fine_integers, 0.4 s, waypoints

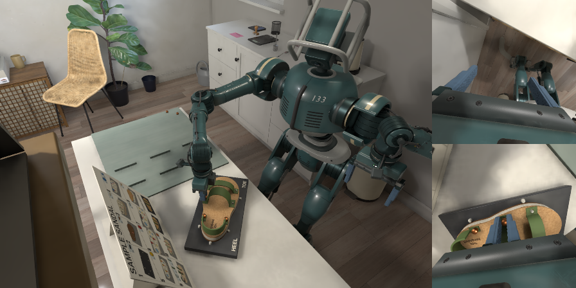R 542 -79 78, 0 -1 -100, -79 -62 0, 13. L 258 343 252, 0 0 -100, 0 -100 0, 110. Base. Camera 939 472 876, -50 -59 -63, -75 66 -2
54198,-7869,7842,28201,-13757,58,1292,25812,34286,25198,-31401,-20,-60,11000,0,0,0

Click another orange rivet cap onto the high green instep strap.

54178,-7913,7113,28209,-13748,60,687,25806,34280,25204,-31400,-19,-63,11000,10,-2,-3
